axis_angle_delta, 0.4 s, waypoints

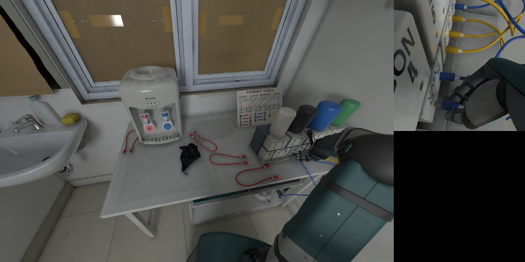R 591 -279 791, 42 38 -82, 13 -92 -37, 8, tips 13 34 125, 21 57 126, 3 55 126. Base. Camera 22 190 1397, 73 15 -66, 20 -98 0

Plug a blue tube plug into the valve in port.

position: 0.8 0.7 0.2; rotation: 0.10 0.05 0.99 0.9; gripper: 0.0; thumb: 0.5 2.9 -1.1; index: -0.2 -2.1 -0.9; middle: 0.1 -1.1 -0.5
base: 0.0 0.0 0.0
